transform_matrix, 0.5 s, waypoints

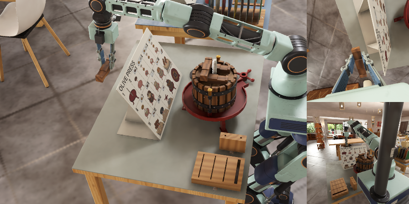R 731 42 292, 10 -1 -100, -99 6 -10, 27. Base. Camera 136 1194 1274, 25 -68 -69, -96 -26 -9
matrix: -0.065 -0.993 0.098 0.731 -0.998 0.064 -0.006 0.042 0.000 -0.098 -0.995 0.292; gripper: 0.027
base: 0.000 0.000 0.000

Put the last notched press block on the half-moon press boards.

matrix: 0.512 -0.853 0.102 0.686 -0.858 -0.514 0.007 0.032 0.047 -0.091 -0.995 0.364; gripper: 0.000
